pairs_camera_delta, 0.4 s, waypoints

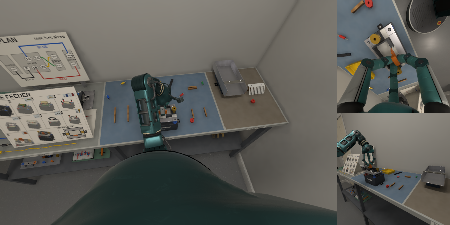R -34 -17 767, 1 52 86, -79 53 -31, 12, tips 0 -12 151, 16 9 152, -11 6 151. Base. Camera 1688, 0 -52 -86

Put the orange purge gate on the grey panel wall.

position x=-1 y=+1 z=+3 rotation rx=-0.2 ry=+0.5 rz=+0.6 grip=-12 thumb thumb_x=+1 thumb_y=+3 thumb_z=-1 index index_x=-10 index_y=-7 index_z=-5 middle middle_x=+5 middle_y=+2 middle_z=-1 | base forward=+0 left=+0 turn_left=+0.0
